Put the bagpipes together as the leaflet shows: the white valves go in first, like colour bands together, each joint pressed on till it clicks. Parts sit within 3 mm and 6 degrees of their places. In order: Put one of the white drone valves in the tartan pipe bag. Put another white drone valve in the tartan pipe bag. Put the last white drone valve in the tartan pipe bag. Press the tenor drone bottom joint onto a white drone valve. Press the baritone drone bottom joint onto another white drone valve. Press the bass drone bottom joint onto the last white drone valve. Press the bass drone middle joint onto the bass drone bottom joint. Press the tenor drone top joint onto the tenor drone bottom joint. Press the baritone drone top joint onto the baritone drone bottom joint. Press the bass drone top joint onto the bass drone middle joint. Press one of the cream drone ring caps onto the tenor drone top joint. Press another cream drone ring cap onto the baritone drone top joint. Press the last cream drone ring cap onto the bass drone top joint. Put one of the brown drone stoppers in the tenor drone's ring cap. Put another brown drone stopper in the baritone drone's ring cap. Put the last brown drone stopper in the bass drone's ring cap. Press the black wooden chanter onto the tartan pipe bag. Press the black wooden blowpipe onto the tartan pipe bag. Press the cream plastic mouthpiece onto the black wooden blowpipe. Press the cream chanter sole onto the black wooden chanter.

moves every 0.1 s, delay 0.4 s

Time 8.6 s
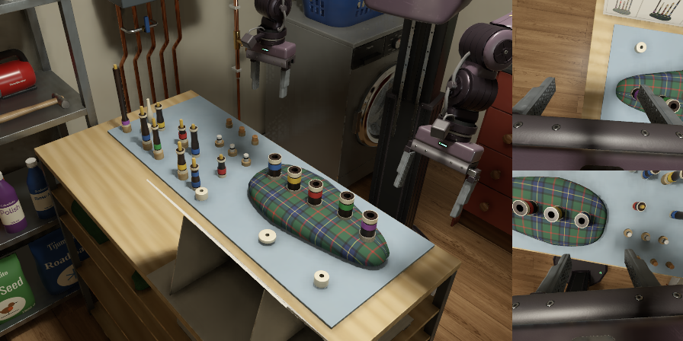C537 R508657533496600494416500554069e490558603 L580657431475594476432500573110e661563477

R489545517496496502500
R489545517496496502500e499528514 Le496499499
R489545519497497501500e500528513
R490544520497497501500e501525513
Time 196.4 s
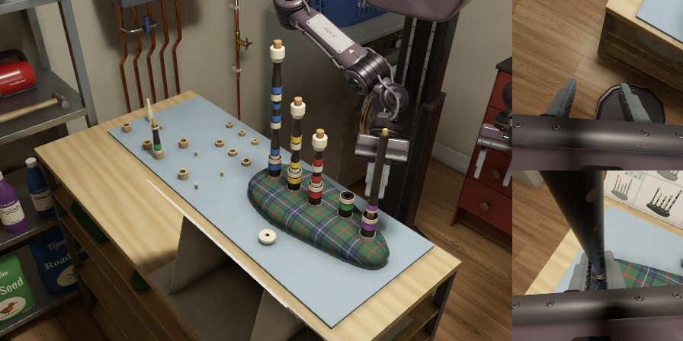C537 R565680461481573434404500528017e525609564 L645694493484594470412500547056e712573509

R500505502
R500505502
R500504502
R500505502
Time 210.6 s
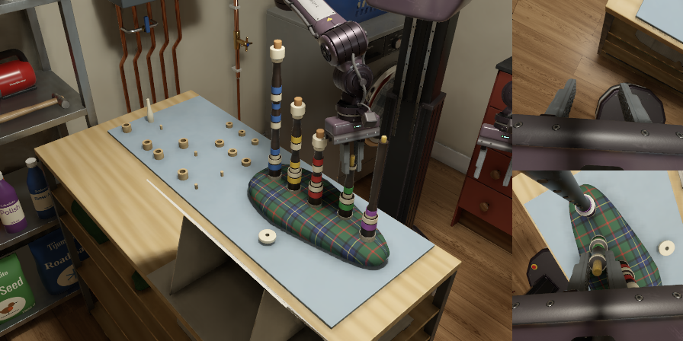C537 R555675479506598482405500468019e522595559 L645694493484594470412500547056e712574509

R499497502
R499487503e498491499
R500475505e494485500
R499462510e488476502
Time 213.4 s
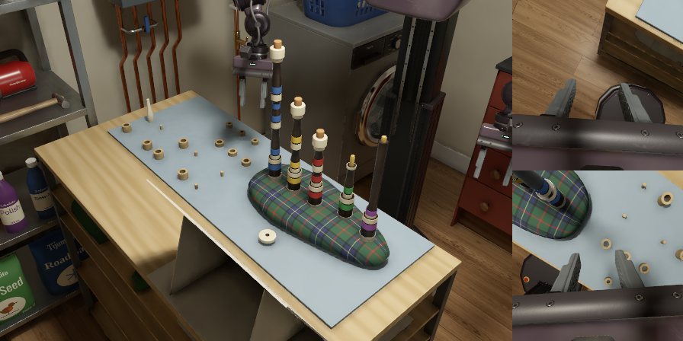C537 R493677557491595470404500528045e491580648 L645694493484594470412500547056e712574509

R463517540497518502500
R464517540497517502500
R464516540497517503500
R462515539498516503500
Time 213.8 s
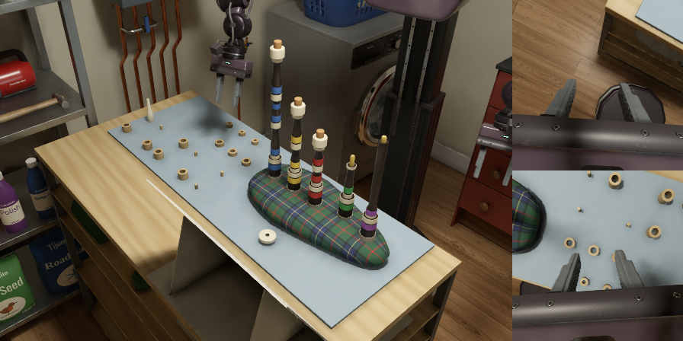C537 R475683573480593469415500553045e497578659 L645694493484594470412500547056e712574509

R461514538498515502500
R460514536498514502500
R458513535498514503500
R456512533499513503500
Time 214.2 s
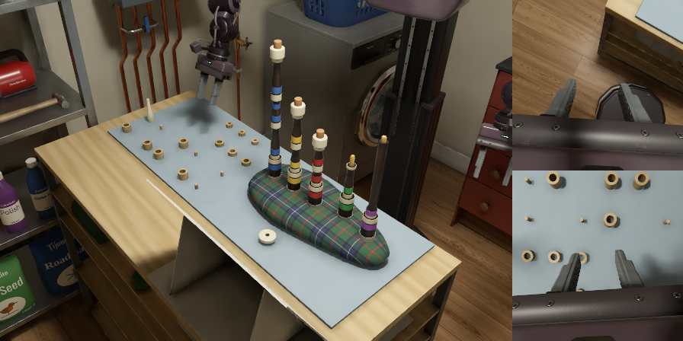C537 R459691590469591472432500574045e500577663 L644694493484594470412500547056e712574509

R457512532499511502500
R460511527499509502500
R465510522500507502500e491510483
R474509514500504501500e491510482
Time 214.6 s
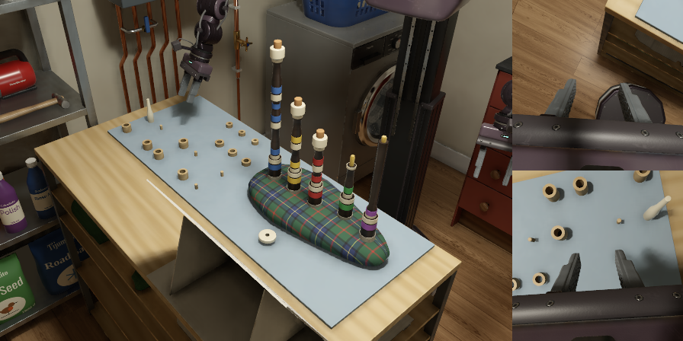C537 R440698606461589477450500586045e498579661 L644694493484594470412500547056e712574509

R482506507e494508486
R494504504e497505492
hold
hold
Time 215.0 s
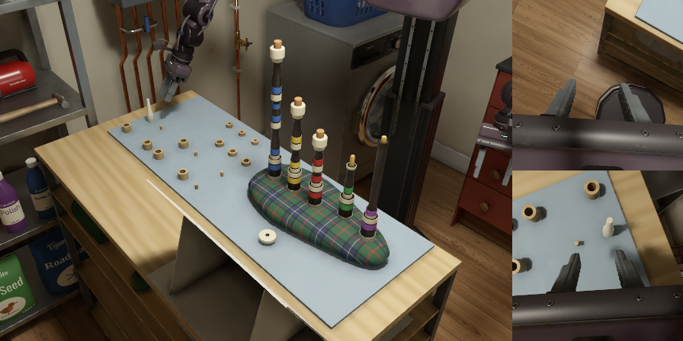C537 R423703617456588481461500592045e495584654 L644694493484594470412500547056e712574509

hold
R497505498
R492513495
R490520493
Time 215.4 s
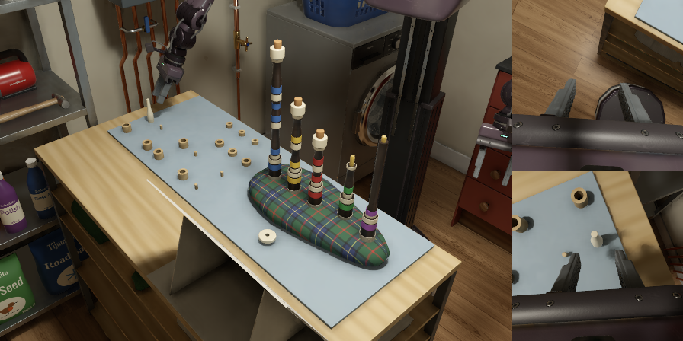C537 R420705618456588481461500592045e494585653 L644694493484594469412500547056e712574509

R488523494
R488523495
R490520496
R494514497
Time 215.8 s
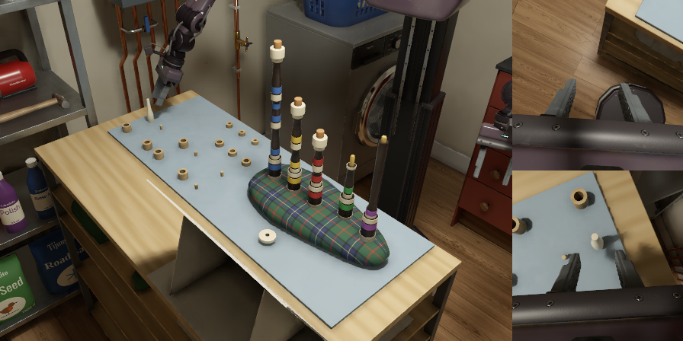C537 R418709617456588481461500592045e493590647 L645694493484594470412500547056e712574509

R497509498
R499504500
hold
hold
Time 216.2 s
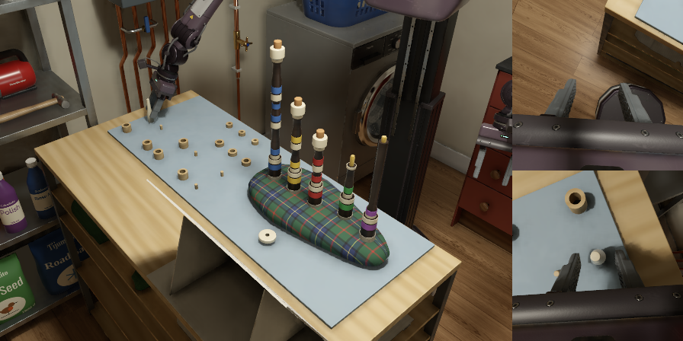C537 R412719614456588481461500592045e493601637 L644694493484594470412500547056e712574509

R500498500500501501460
R500499500500501501460
R501499500500500500460
hold
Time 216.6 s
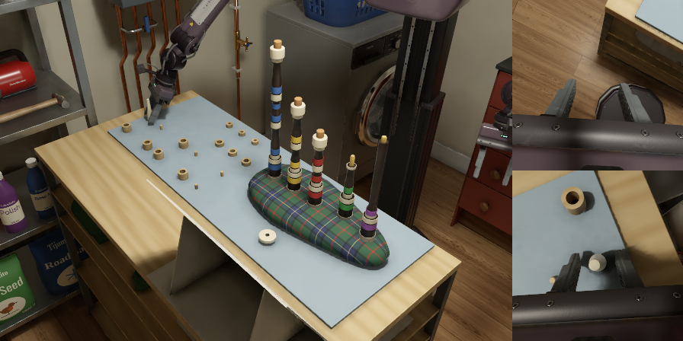C537 R412721614456588481461500592045e493603635 L644694493484594470412500547056e712574509

R501498500500500500469
hold
R501497501
R501489501
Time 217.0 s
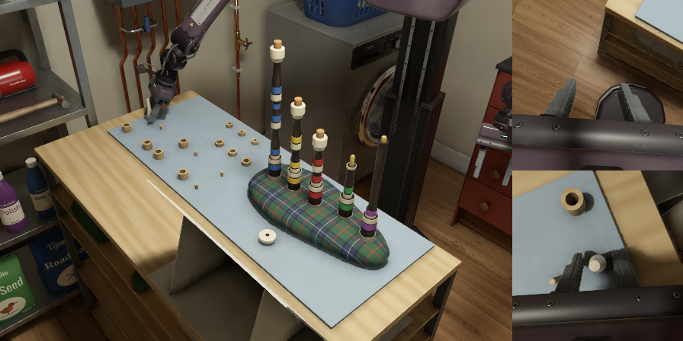C537 R411721614456588482462500592024e493603635 L644694493484594470412500547056e712574509

R502479500
R508472497
R516470492e497468522
R528471484500498500500e501470525
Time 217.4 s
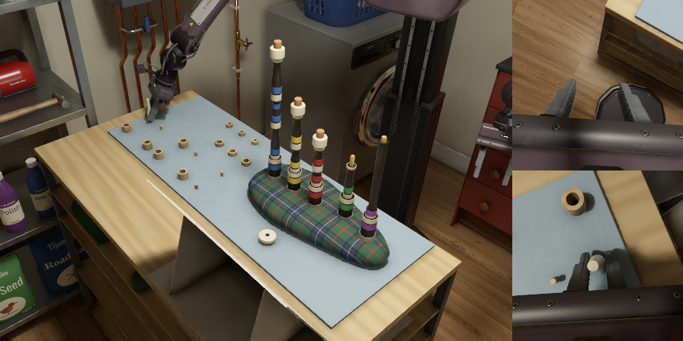C537 R411720614456588482462500592019e493601636 L644694493484594470412500547056e712574509

R538474477500496500500e505475526
R543477472500493500500e507481523
R545481470500490500500
R545484468500488500500
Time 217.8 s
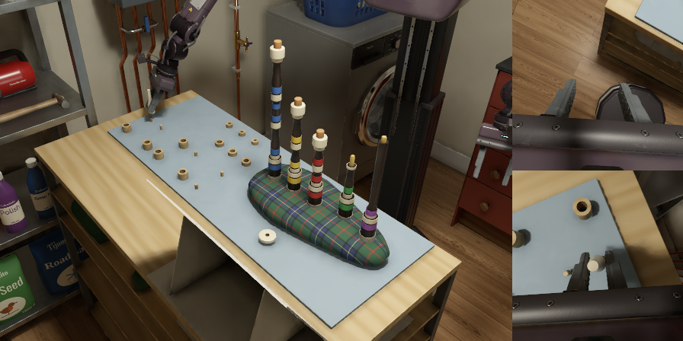C537 R416708612455588482462500592019e492588647 L644694493484594470412500547056e712574509

R544484467499487499500
R544485466499486499500
R543486466500485500500
R543486465500484500500
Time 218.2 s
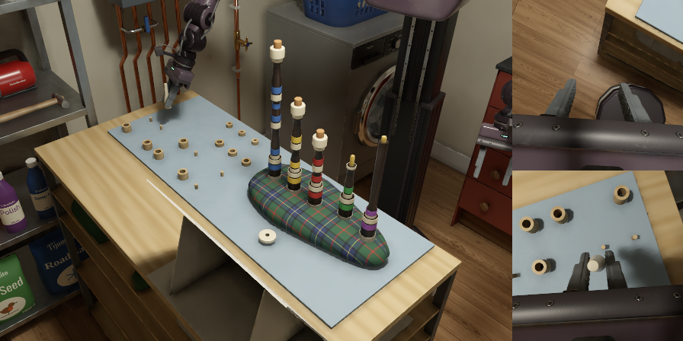C537 R434699599457587477451499587019e496581656 L644694493484594470412500547056e712574509

R543486464500483500500
R543486464500483500500
R543486465500483500500
R544487466500483500500
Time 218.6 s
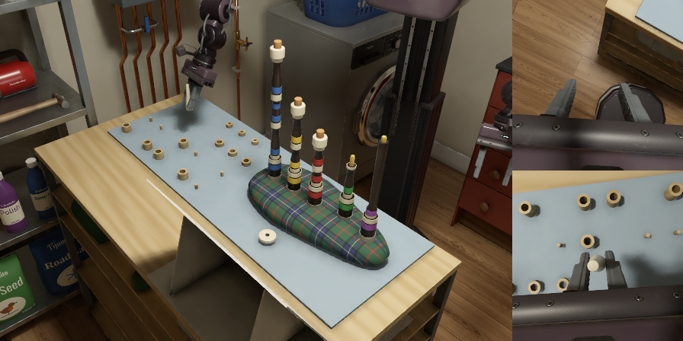C537 R453693584464588468433500574019e497579659 L644694493484594470412500547056e712574509

R545487466500483500500e492502485
R546488469500484500500e491500483
R546487470500485500500
R548489473500486499500
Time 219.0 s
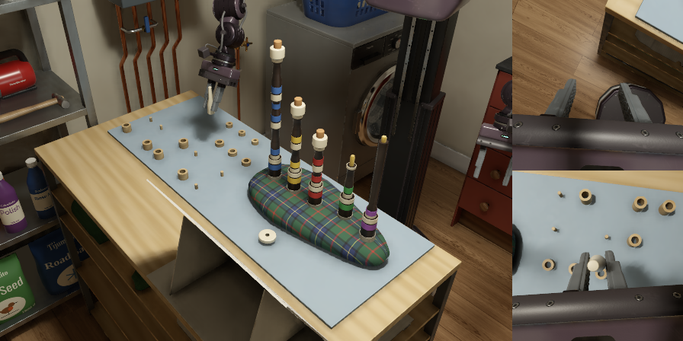C537 R472687568473588460416499554019e495580656 L644694493484594470412500547056e712574509

R550489475500486499500
R551489477500488500500
R551489478500490500500
R550489478500492500500e491505464
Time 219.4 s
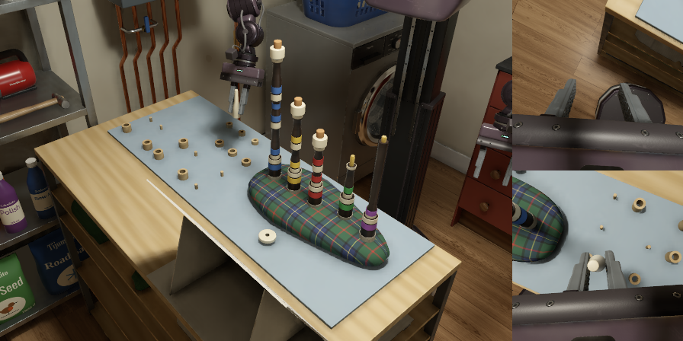C537 R492681553484588455406499533019e492581649 L645694493484594470412500547056e712574509

R549488476499495500500e492505457
R547488474
R545488472500499500500
R542487468
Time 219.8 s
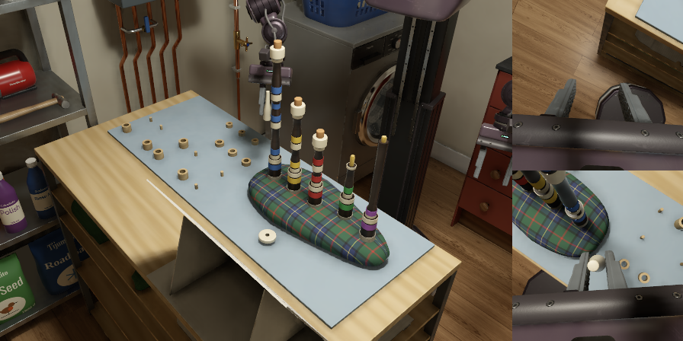C537 R514677543492588453401500516019e488584636 L645694493484594470412500547056e712574509

R538486464e509503434
R533485460e514499436
R528485457e519500443
R522485454e521498450
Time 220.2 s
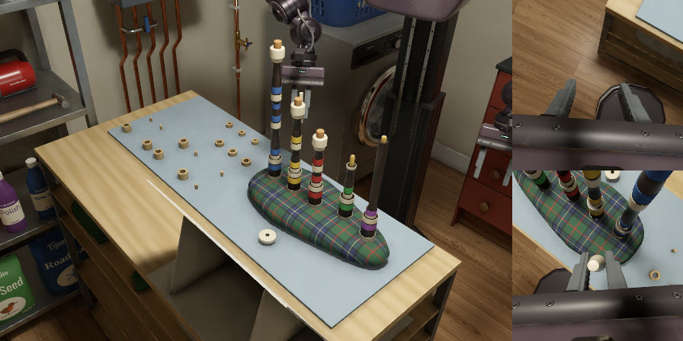C537 R534672530494588452401500512019e487588612 L645694493484594470412500547056e712574509

R518485452e523496455
R514485451e524496460
R511486451e523495465
R507489455e523494470
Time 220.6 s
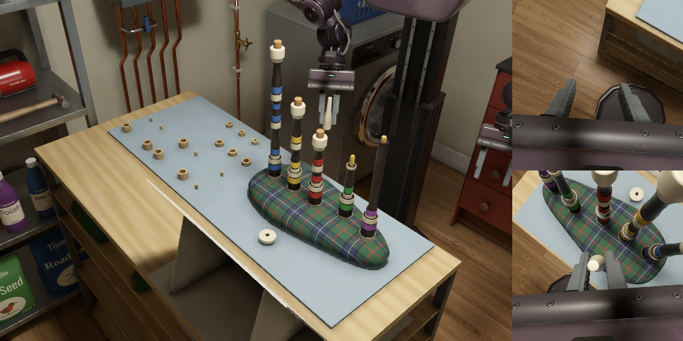C537 R548666511494588452401499512019e495587586 L645694492484594470412500547056e712574509

R505492461
R502496472
R501499483
R500500493
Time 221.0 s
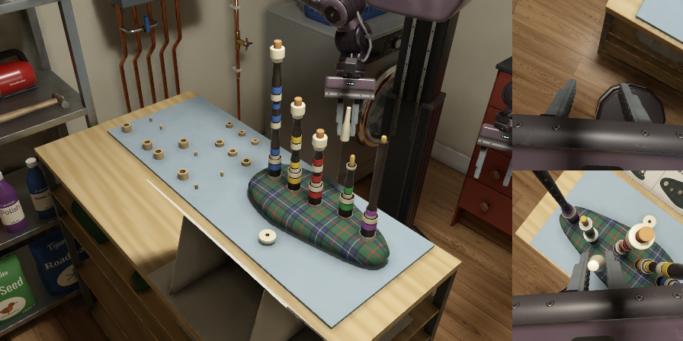C537 R554660489494588453401500513019e505585571 L645694493484594470412500547056e712574509

hold
R500499502
hold
hold
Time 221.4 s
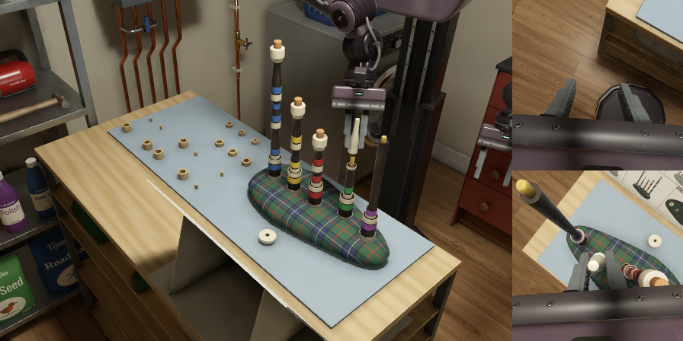C537 R555659477494588452401499513019e510584566 L645694492484594470412500547056e712574509

hold
R499499502
hold
hold
hold
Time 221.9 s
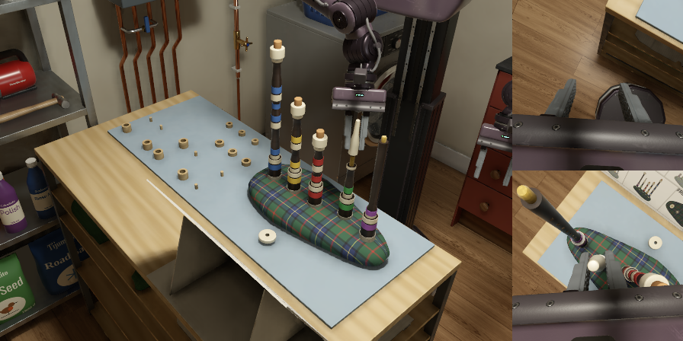C537 R555659477494588452401500513019e510585565 L645694493484594470412500547056e712574509

R500500503
R500502503
R500504503
R500504502
R500505502
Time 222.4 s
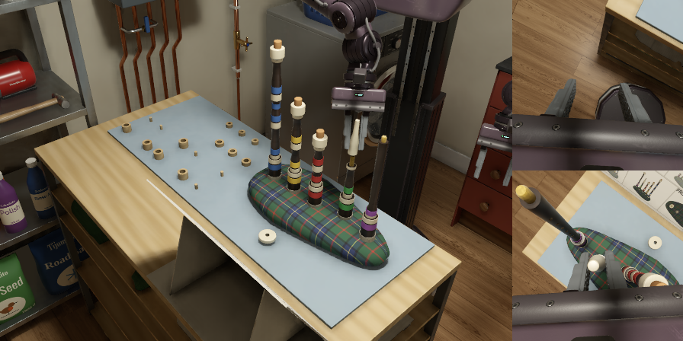C537 R554659477494588452401500512019e510585566 L645694493484594470412500547056e712574509

R500505502
R500505502
R499506502
R499505502
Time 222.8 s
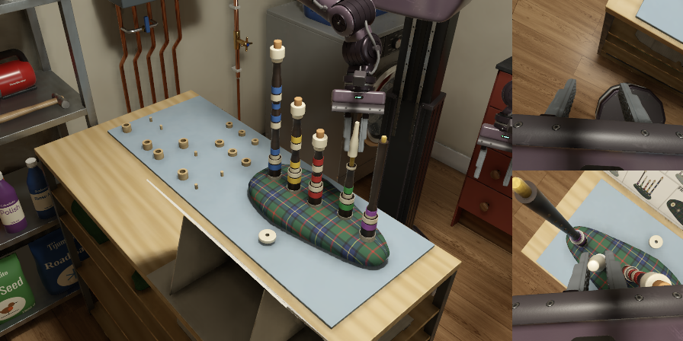C537 R555661478494588452401500513019e510586566 L645694493484594470412500547056e712574509

R499505503
R499506503
R499507502
R499506503
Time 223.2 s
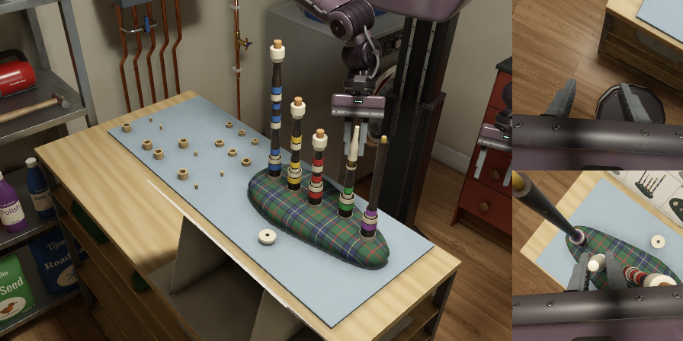C537 R555664478494587452401500512019e510587566 L645694493484594470412500547056e712574509

R499507503
R499509503
R499510503
R499510503
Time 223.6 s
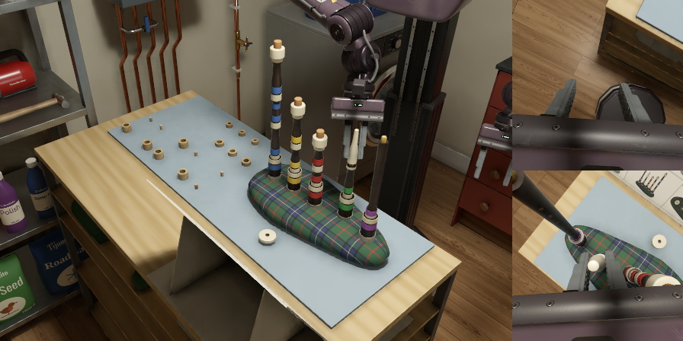C537 R555665478494587452401500513019e510588566 L645694493484594470412500547056e712574509

R499509503
hold
hold
hold
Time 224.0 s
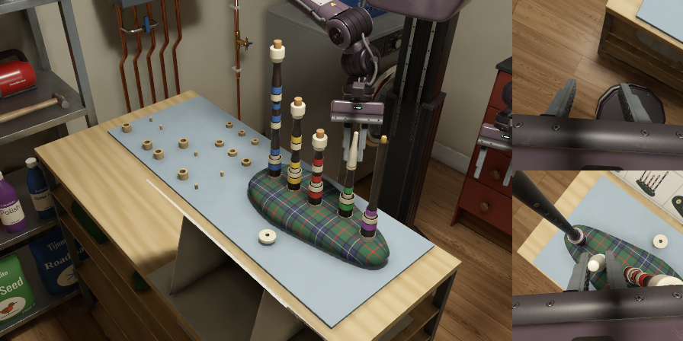C537 R555668478494587451401500513019e510589566 L645694493484594470412500547056e712574509

R499503503
R499500503501500500526e502495497
Re502495497
hold
hold
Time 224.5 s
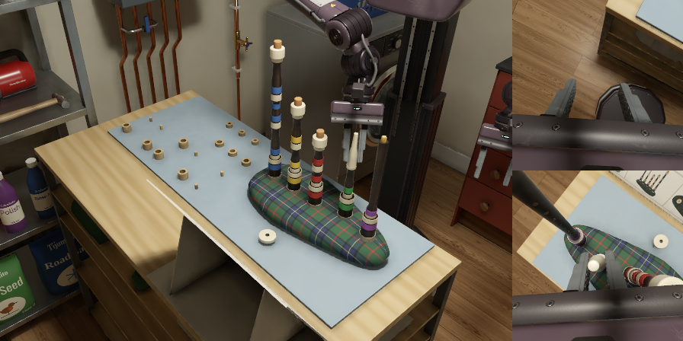C537 R555668478494587451401500513019e510589566 L645694493484594470412500547056e712574509

hold
hold
R501498502
R502498510
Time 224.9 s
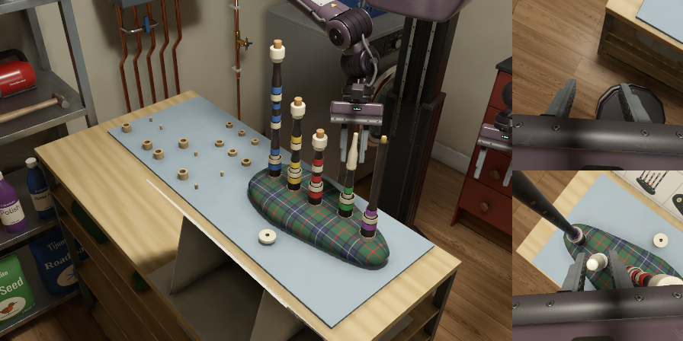C537 R554668478494588452401500513043e510588566 L645694493484594470412500547056e712574509

R503497521
R504499535501500500500
R503501545
R496502549502500500500
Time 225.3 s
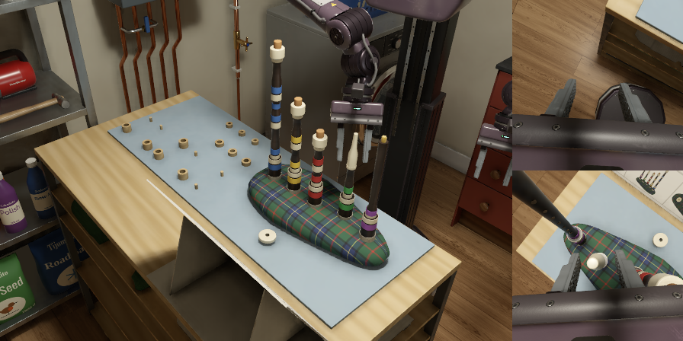C537 R555668479494588452401500513045e510588567 L645694492484594470412500547056e712574509

R487502549503501499500e479498527
R478501546504501499500e478494531
R472500542504500500500e478494535
R468501540505500500500e478494539
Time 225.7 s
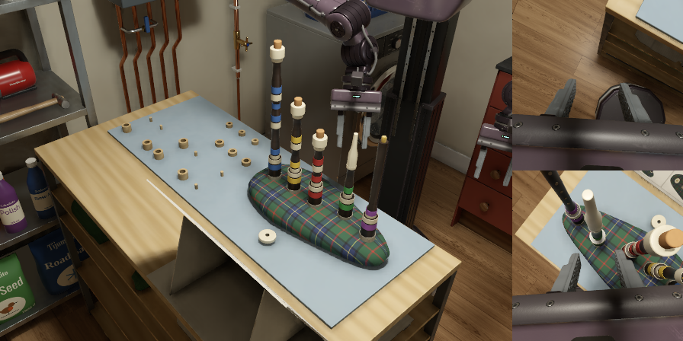C537 R556668497494588454401500512045e502590575 L645694493484594470412500547056e712574509

R467501540505500499500e481493542
R466499540504501499500e484491545
R467498539504501500500
R471498536503500500500
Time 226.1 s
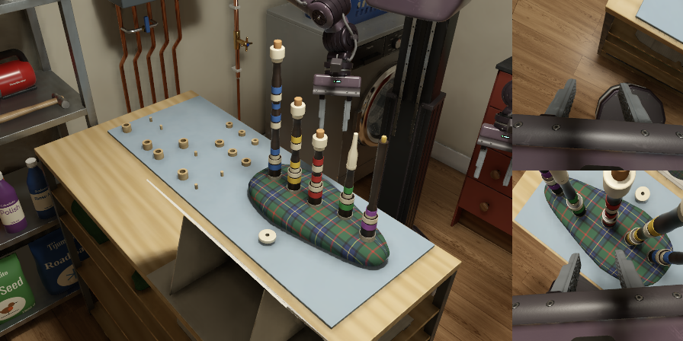C537 R546668513494591458401500513045e495588587 L645694493484594470412500547056e712574509

R476500532503500500500
R483501525
R489502518
R494502510
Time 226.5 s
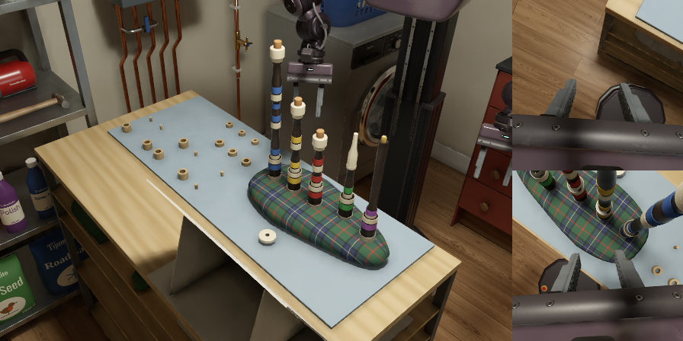C537 R530668532495593464401500514045e487584612 L645694493484594470412500547056e712574509

hold
hold
hold
hold
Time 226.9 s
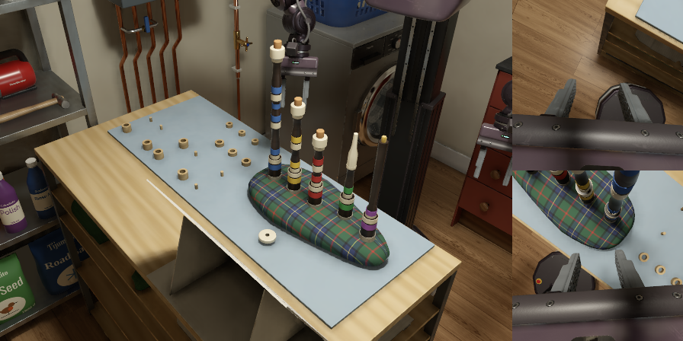C537 R525669540495594466401500514045e486583622 L645694493484594470412500547056e712574509

hold
B500500495
B500500486
B500500476
R500499501500500499500 B500500467
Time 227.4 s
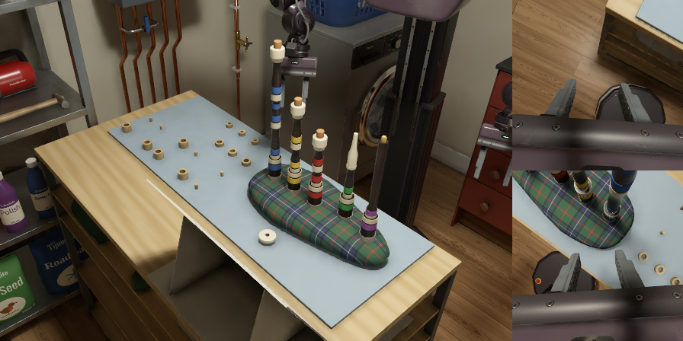C537 R525669540495594466401500514045e486583622 L645694493484594470412500547056e712574509

B500500459
R499500502 B500500451
B500500443
B500500436
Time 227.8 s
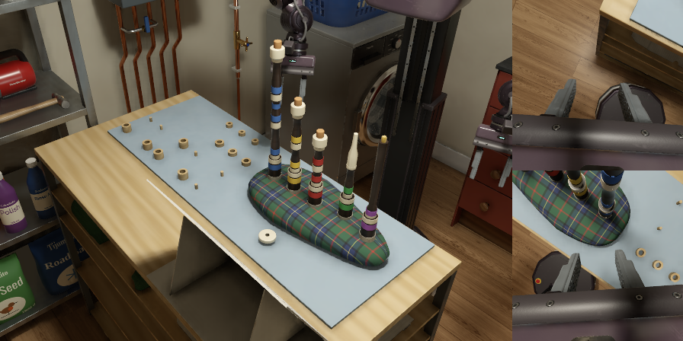C537 R522669545493594466402500519045e488583631 L639694491482594471414500551056e706574503

B500500431
B500500427
B500500423
B500500421
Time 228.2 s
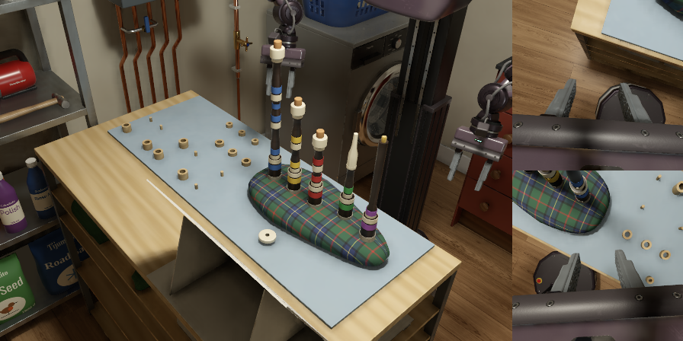C537 R515669560488594468406500535045e495583652 L622694489478594474424500564056e689574489

B500500420
B500500421
B500500422
B500500425
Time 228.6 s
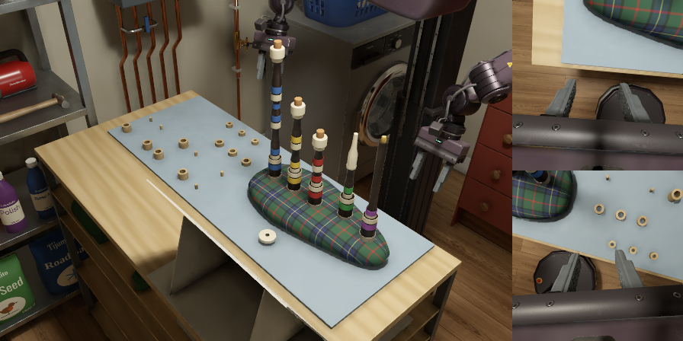C537 R508669584481594471417500555045e511583679 L596694490472594480440500580056e661574475

B500500428
B500500434
B500500440
B500500447
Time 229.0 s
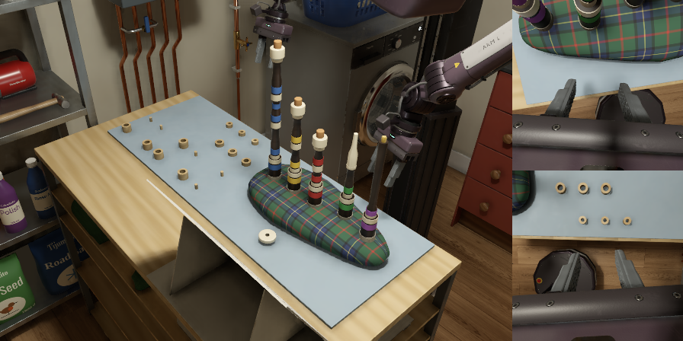C537 R508669611475594476432500573045e533583701 L571694498468594487461500592056e631574468

B500500454
B500500463
B500500472
B500500482
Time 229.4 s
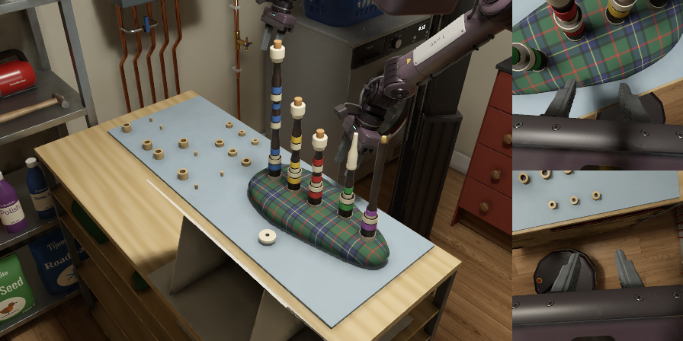C537 R513669632471594482448500585045e554583715 L552694509466594493480500598056e606574468

B500500491
hold
hold
L502489500500499500500
